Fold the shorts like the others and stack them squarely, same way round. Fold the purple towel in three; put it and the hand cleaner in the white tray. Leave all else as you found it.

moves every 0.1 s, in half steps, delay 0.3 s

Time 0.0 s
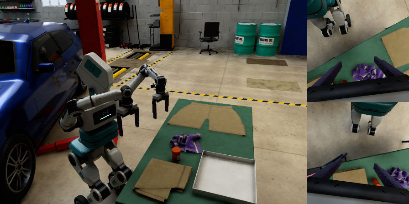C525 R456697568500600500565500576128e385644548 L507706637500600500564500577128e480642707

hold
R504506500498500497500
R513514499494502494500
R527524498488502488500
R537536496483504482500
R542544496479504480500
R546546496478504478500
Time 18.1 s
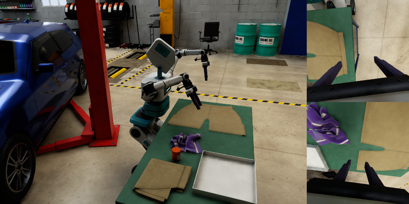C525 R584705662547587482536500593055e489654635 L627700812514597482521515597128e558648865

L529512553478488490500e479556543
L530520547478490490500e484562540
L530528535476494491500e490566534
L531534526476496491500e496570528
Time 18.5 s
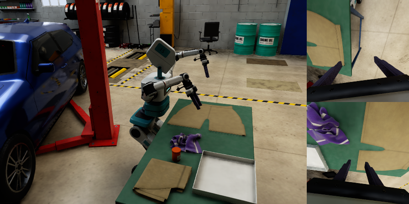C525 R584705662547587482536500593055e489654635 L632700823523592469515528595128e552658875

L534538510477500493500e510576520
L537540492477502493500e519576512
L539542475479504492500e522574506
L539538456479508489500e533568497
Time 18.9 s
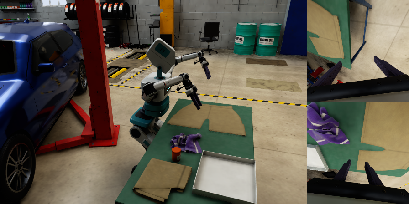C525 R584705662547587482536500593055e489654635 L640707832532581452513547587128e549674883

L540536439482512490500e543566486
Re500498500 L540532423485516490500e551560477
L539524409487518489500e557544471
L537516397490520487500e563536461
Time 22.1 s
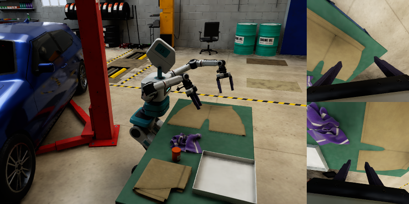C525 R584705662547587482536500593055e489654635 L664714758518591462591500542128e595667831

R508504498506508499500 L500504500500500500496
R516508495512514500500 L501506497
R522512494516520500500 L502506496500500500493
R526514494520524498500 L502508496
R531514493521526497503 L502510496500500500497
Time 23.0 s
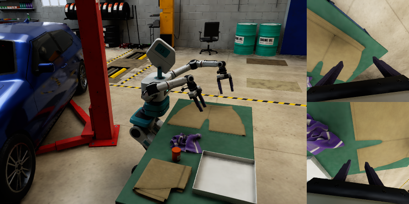C525 R592709660544589488556483581055e494655635 L665716757518591462591500542118e596668830

R532514491521528497500 L502510496
R530514492521528497500 L501510497500500500497
R531514493521526497500 L502510496
R531512493521526497500 L502510496500500500497
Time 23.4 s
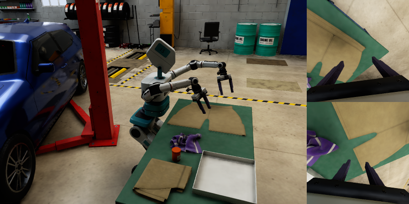C525 R599712659544590494571470564058e498656636 L665719756518591462591500542112e596669830

R531512493521526497500 L502510496
R531514493521526497500 L501510497500500500497
R533514492521526497500 L502508499
R533512492520526498503 L503508498500500500496
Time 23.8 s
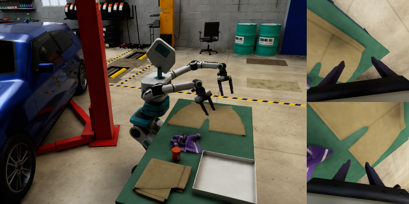C525 R606715657545590500582459541058e503658636 L665721755518591462591500542106e597670829

R531514493521526497500 L502510496
R533514492521528497500 L502512496500500500497
R533512492521528497500 L502510496
R533512492521526497500 L502510496500500500497
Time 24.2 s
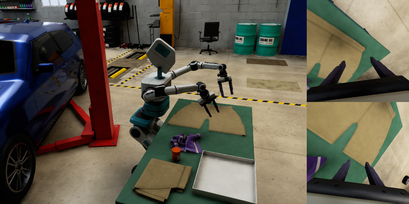C525 R613718656546588505587454517058e508660637 L666723755518591462591500542099e597670829

R532512491520526495500e516506504 L501510497
R533514492521526497500 L501508497500500500497
R533512492521526497500 L502508496
R533512492521526497500 L502510496500500500497
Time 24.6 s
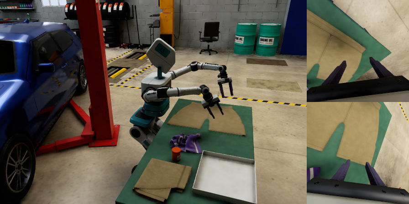C525 R620721654549586510587452490061e512663637 L666725754518591462591500542093e598672828

R533512492521526497500 L502510496
R533512492520528498500 L502510496500500500497
R532514491520528498500 L501510495
R533514490521526497503 L501510497500500500497e499498498
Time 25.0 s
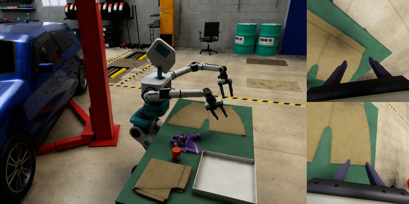C525 R628724652553584514581454464061e516665638 L667727753518591462591500542087e598673828

R533512492521526497500 L501510497e499496498
R533512492520526495500 L502510496500500500497
R532514491521528497500 L502510496
R533512490521528497500 L502510496500500500497
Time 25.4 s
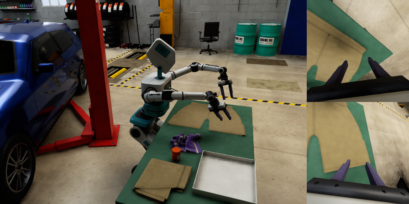C525 R635727651557580516571461441061e521669639 L667730752518591462591500542081e598673827

R533512490521526497500 L502510496
R532512491521526497500 L502510496500500500497
R533512490521526497500 L502510496
R533512490521526497500 L502510499500500500497
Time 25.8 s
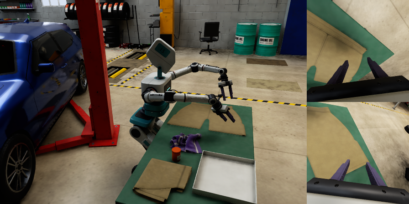C525 R641729649562577516558470424064e525672640 L668732752518591462591500542075e599674826

R533512490520528498500 L502510499
R532512491520528498500 L502508496
R530510492519524496500 L502508496
R525510492517520497500 L501508497500500500497
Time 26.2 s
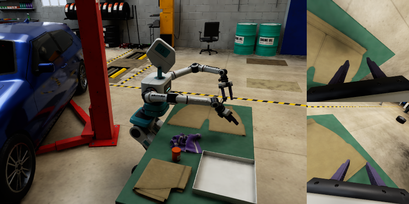C525 R650733647566573516538485409064e530676642 L668734751518591462591500542069e599675825

R518506494511514498500 L501506497
R511504496506510499500
R507502496503506498500
hold
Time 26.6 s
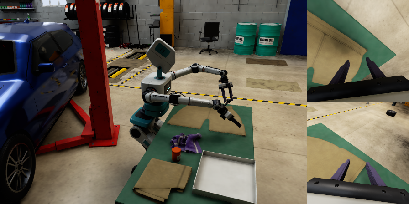C525 R655735645570570514522497403064e534679645 L669736750518591462591500542066e599676825

hold
hold
R507504500 L502508499
R517510501 L505514497
R529520502 L509522495
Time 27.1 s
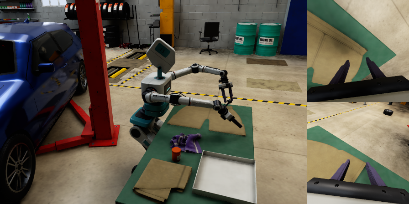C525 R657735644571569513518500402064e535680646 L669736750518591462591500542066e600676825

R535526500 L509528495
R532532502 L509534495
R527534503 L507536496
R521536499 L505534497
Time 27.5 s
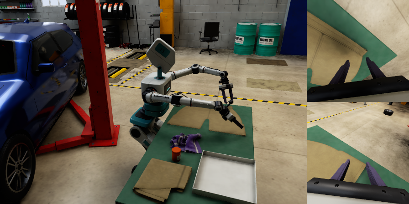C525 R661737645571569513518500402064e539684649 L670739749518591462591500542066e600678823

R513536499 L503534498
R507532500 L502530499e500508500
R503528501 L500524500e499506503
R501520497 L500516500e500504500
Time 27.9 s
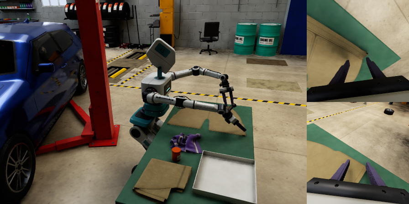C525 R667745645571569513518500402064e547693658 L671747749518591462591500542066e601682822

R501512497 L500512500
hold
hold
hold
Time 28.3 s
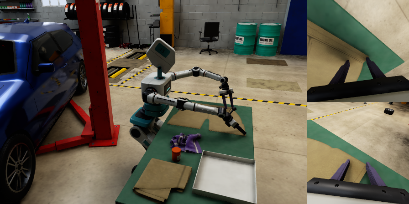C525 R667751645571569513518500402064e549697661 L671752748518591462591500542066e602684822

R500504500 L500504500
R500506500 L500506500
L500506500
hold
hold
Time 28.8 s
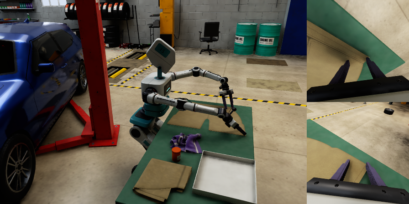C525 R667752645571569513518500402064e549698661 L671753748518591462591500542066e602684822

R500504500501500502490 L500506500500500500490
L500504500
hold
hold
hold
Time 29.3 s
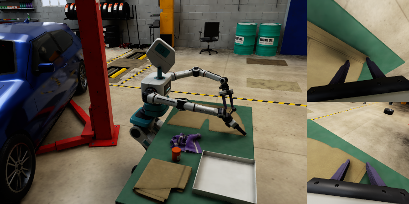C525 R667752645571569513518500402064e549698662 L671753748518591462591499542066e602684822

hold
R499504503500500500490 L497504499501500502490
R498504508500500500490 L493504497
R497504511500500500490 L491504496500500500490
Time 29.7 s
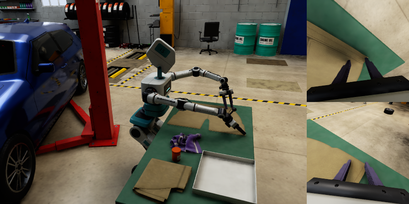C525 R668752645571569513518500402054e550699662 L671753748518591462591499542056e602684822

R497504511501500502490 L490504494
R497504511501500502490 L491504496500500500490
R498504513500500500490 L489504497501500502490
R497504511501500502490 L489504497501500502490
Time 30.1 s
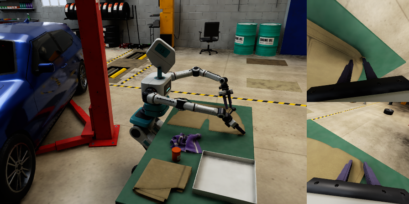C525 R667752646571569512518500402044e548697659 L670753748518591462591500542038e601684822

R497504511501500502490 L490504494500500500490
R498504513500500500490 L491506496500500500492
R497504511500498500492 L488504495
R499504510501498502493 L488504495499500503495
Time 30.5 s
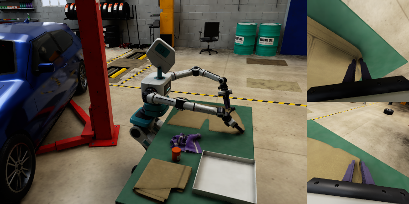C525 R667752648571569512517500401024e546695657 L668753747518591462591500542017e601683823

R499504510 L490506494
R499504510501500502495 L491506496
R499504505 L493504497
R500504504 L496506498
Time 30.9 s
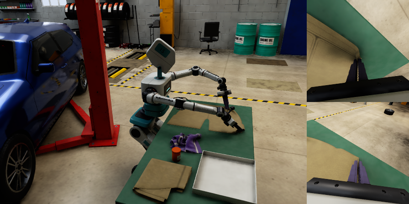C525 R666752650571569513518500402006e546694656 L666753746519591462590499543005e601682824

R499504503
hold
hold
R500496500500498500500 L497500499500502500500
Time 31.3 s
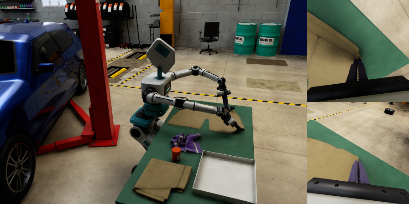C525 R666752652571569513518500402004e545693656 L665753745518590461590500543005e601682825

R498484501500496500500 L497494499500504500500
R499470503500492500500 L497486499500506500500
R499460503500490500500 L498478501497508499500
R495450503500486500500 L497472502496510498500
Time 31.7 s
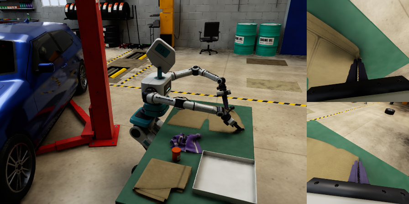C525 R666751652571569514519500402004e545693655 L665753745518590461591500542005e601682825

R490440503500484500500 L494468501496512498500
R487436505500482500500 L491466501496514500500
R483436507498482501500 L490466503496514500500e496488509
R480438510499482503500 L490468503496514500500
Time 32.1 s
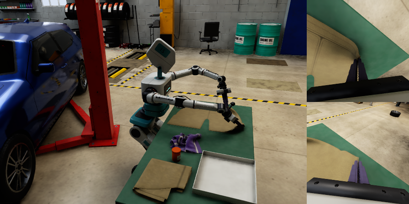C525 R665742653569569520528500404004e545691656 L664748745516590459593499536005e600681827

R476436510500482500500 L487466505497514499500
R472440512500482500500 L485468506496516498500
R468442512500480500500 L482468506495516499500
R464444514501480502500 L481470507496514500500
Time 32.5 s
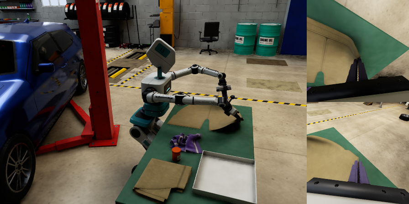C525 R661727654565570529540500409004e545685657 L662740746512588454597500525005e600679829

R461444516501482502500 L479472508496514500500
R456448517500482500500e472464480 L476470507496514500500
R455450518500480500500 L476472510496514500500
R451452520501480502500 L475474508496516500500
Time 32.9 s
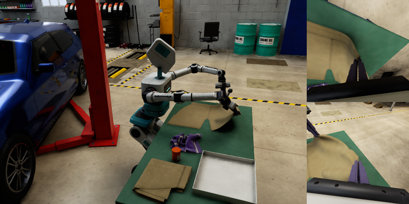C525 R654714657561570538553500415004e543680655 L658733747507586450599500515005e599678832

R449456521501482502500 L474476511496516500500
R447458520500482500500 L473478509497514499500
R443460522500480500500 L471478510497514502500e491492517
R442464523500480500500 L469480511497516502500
